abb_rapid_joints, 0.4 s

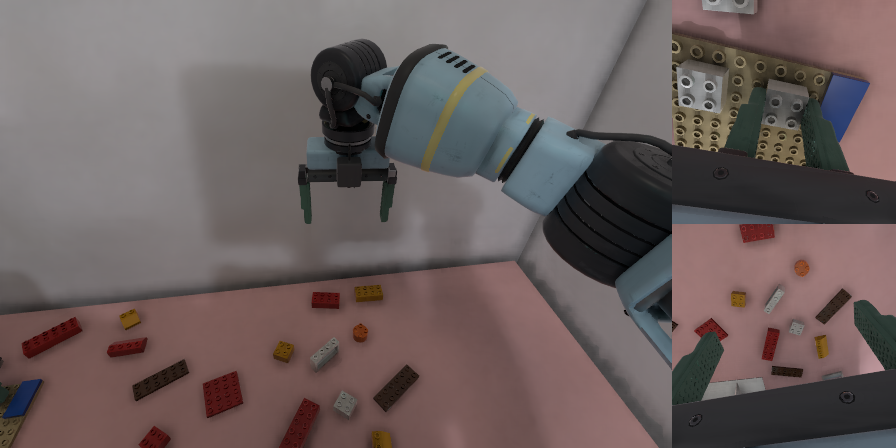R joints 114 5 -79 58 -94 101 -128, 591 -34 313, 0 0 -100, 0 -100 0, 110. L joints 104 67 -120 65 105 -55 2, 451 602 31, 0 0 -100, 13 -99 0, 31. Torso joints 449. Base. Camera 174 -3 634, 77 -3 -63, -3 -100 0
T_ROB_R: MoveAbsJ [113.8,5.5,-78.9,58.0,-93.9,101.1,-127.6], vmax, fine, tool0;
T_ROB_R: g_MoveTo 110.0;
T_ROB_L: MoveAbsJ [103.6,67.1,-120.4,65.3,104.7,-54.7,2.0], vmax, fine, tool0;
T_ROB_L: g_MoveTo 30.6;
Set_torso [449.2];
Set_base [0.0,0.0,0.0];

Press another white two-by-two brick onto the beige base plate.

T_ROB_R: MoveAbsJ [113.8,5.3,-78.9,57.6,-93.9,101.0,-127.7], vmax, fine, tool0;
T_ROB_L: MoveAbsJ [102.4,66.4,-120.2,64.7,105.0,-53.9,2.1], vmax, fine, tool0;
T_ROB_L: g_MoveTo 0.5;
Set_base [0.0,-0.1,0.0];
